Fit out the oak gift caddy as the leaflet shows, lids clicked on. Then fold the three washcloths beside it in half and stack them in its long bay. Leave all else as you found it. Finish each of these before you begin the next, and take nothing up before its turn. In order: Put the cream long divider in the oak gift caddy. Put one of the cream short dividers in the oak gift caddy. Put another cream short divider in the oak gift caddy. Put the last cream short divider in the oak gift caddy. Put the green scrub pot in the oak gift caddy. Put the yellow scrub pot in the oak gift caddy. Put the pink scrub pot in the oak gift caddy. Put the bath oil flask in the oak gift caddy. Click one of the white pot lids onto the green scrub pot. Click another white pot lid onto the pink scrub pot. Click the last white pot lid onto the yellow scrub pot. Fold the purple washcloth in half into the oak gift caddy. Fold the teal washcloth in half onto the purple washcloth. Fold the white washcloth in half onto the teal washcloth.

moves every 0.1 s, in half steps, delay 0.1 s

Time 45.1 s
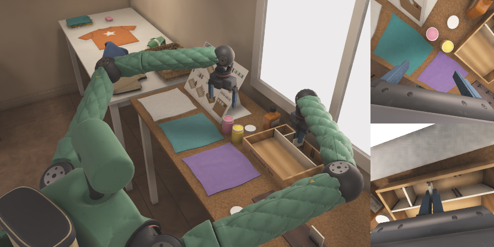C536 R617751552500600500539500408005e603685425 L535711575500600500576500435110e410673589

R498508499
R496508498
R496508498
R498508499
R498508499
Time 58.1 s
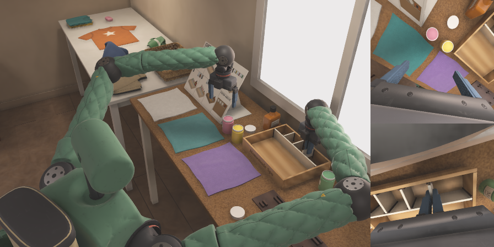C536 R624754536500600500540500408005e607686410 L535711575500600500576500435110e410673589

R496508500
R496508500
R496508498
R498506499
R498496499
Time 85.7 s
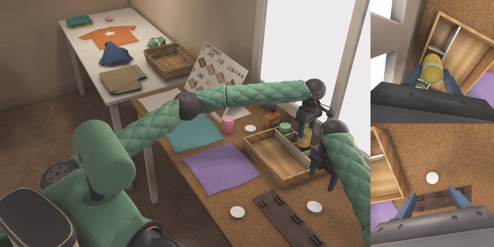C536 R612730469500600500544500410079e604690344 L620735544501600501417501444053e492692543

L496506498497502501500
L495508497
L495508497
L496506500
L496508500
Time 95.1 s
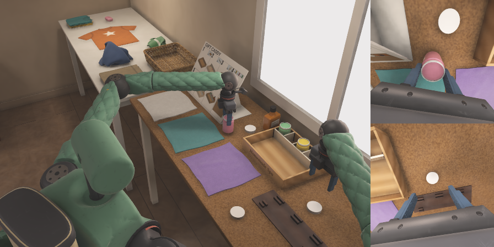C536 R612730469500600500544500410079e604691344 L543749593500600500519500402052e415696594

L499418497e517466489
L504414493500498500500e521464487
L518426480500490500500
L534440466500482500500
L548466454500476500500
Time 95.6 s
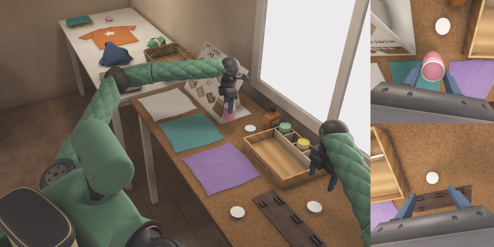C536 R612730469500600500544500410079e604691344 L544730591500600499522499402052e417686591

L557482447501472498500
L559494443501470498500e576494473
L560494442501470498500e578492470
L561492440500470500500e580494466
L561494442500468500500e581498465
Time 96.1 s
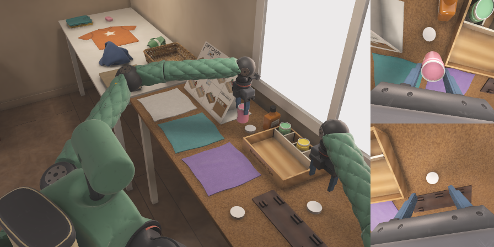C536 R612730469500600500544500410079e604691344 L559726578500600500545500411052e432682585

L563494448500468500500e580500462
L565494452501468498500e584502460
L569494458501468498500e584504455
L573494463501468498500e590504449
L576494469501472498500e593508444
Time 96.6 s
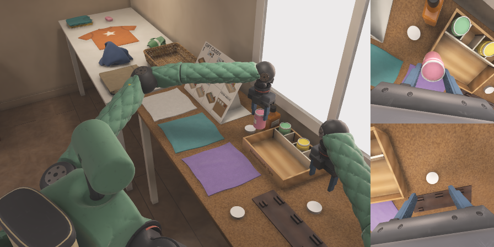C536 R612730469500600500544500410079e604691344 L577725565500600500569500427052e450680576

L577494476501474498500e596510438
L581496485500474500500e598518430
L582496493501476498500e601520425
L580496496501476498500e599524420
L575498496501476498500e600528414
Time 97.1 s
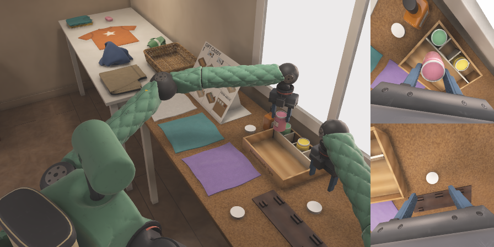C536 R612730469500600500544500410079e604691344 L598725559500600500584500446052e471680562

L564512496501480498500e590534419
L543528501501488498500e571538437
L521534503501494498500
L505532503
L496526503
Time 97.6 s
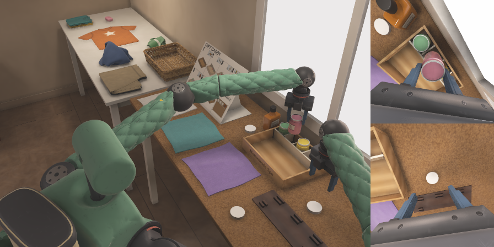C536 R612730469500600500544500410079e604691344 L614730559500600500591500459052e486685548

L497518501
L498506499500500500500
hold
hold
hold
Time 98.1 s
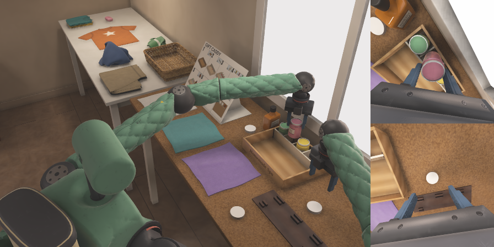C536 R612730469500600500544500410079e604691344 L614735559500600500591500459052e486688549

L494496499
L493500496
L491504495
L493506496
L493506496
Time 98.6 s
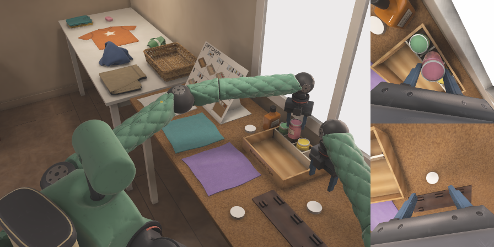C536 R612730469500600500544500410079e604691344 L613736558500600500591500459052e486688550

L494506494
L493506496
L495508497
L496508500
L498508499
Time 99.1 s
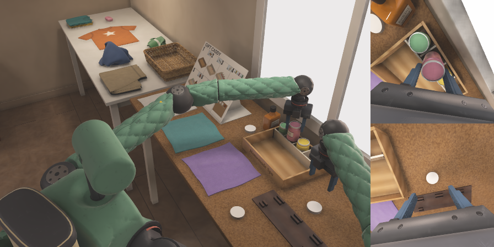C536 R612730469500600500544500410079e604691344 L613739558500600500591500459052e485689551

L498508499
L496508498
L496506500
L496506500
L496506500
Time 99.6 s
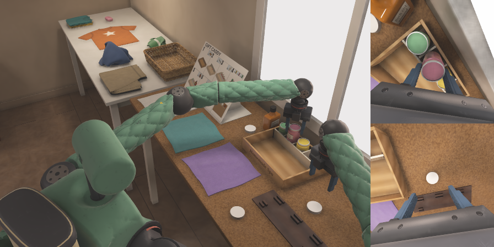C536 R612730469500600500544500410079e604691344 L613742558500600500591500459052e485691552

L496506500
L496508500
L496508498
L496508498
L496508498e522516480
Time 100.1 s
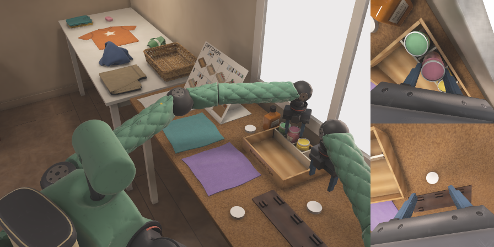C536 R612730469500600500544500410079e604691344 L613745558500600500591500459052e485693552

L496508500e524518481
L496506500e521516482
L496506498
L496506498
L496508498
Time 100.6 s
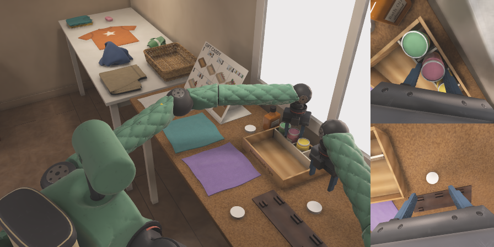C536 R612730469500600500544500410079e604691344 L613748558500600500591500459052e485693553

L497508501
L497508501
L496504500
L496496500
hold
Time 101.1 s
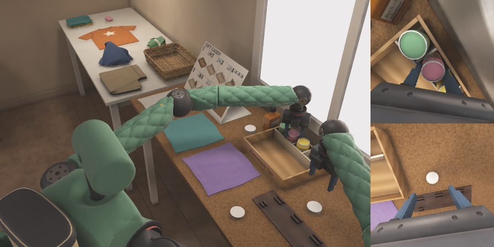C536 R612730469500600500544500410079e604690344 L613750558501600500591499459052e485695553

hold
hold
hold
hold
L496496500500500500510
L496496500500500500508
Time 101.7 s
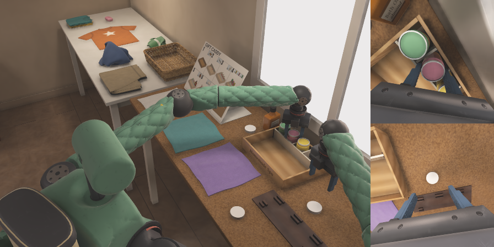C536 R612730469500600500544500410079e604691344 L613750558500600500591500459052e485695553

hold
hold
hold
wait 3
L496484498
L496470498
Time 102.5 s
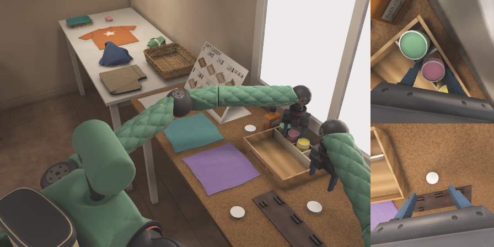C536 R612730469500600500544500410079e604691344 L613750558500600500591500459060e485695553

L498450499
L497438501
L493422505
L489418517500502500503e519474469
L481432535500510500500
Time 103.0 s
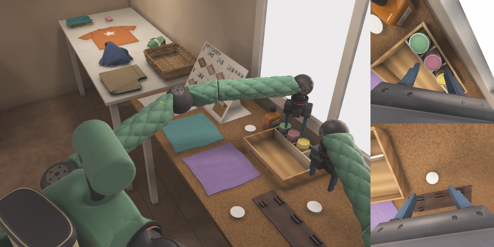C536 R612730469500600500544500410079e604691344 L613735559500600500591500459060e485689551

L474454552500520500500
L466476570500530500500
L463488575500536500503
L461494579500536500500
L461494579500536500500e503516504
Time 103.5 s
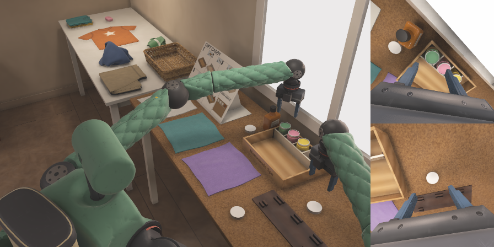C536 R612730470500600500544500410079e604690344 L606727574500600500580500439066e481685555

L461494579500536500500e504514500
L464494574500536500503e509516496
L467500564500530500500
L474508547500524500500
L483518527
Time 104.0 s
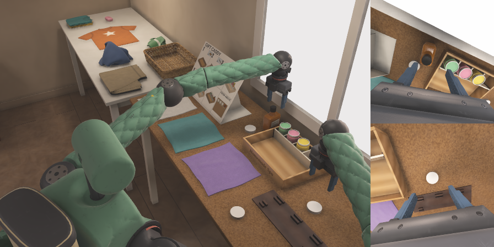C536 R612730469500600500544500410079e604690344 L598727593500600499558499418069e475686560

L492524510502504501500
L496518500
hold
hold
hold
L496506500
